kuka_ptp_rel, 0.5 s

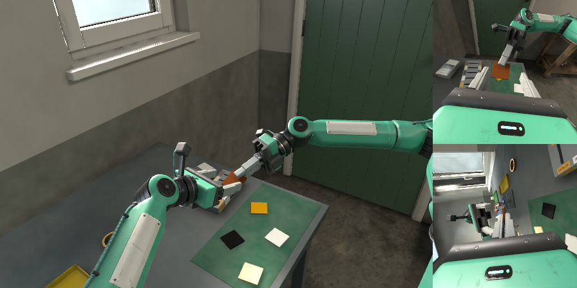R joints 65 88 -63 113 147 -40 22, 550 -350 183, 49 81 -32, -7 -33 -94, 4. L joints 91 3 -84 75 138 -42 126, 560 -281 211, -23 -90 -36, -97 25 0, 72. Torso joints 422. Camera 258 248 685, 44 -73 -52, -87 -48 -5

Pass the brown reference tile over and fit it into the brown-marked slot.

R: PTP_REL {A1 4.82, A2 -5.07, A3 2.24, A4 -8.69, A5 -20.19, A6 -15.44, A7 6.92}
R: GRIP(0.0)
L: PTP_REL {A1 0.75, A2 6.85, A3 -0.31, A4 8.45, A5 -0.09, A6 1.29, A7 2.05}
SET_torso({t1 3.4})
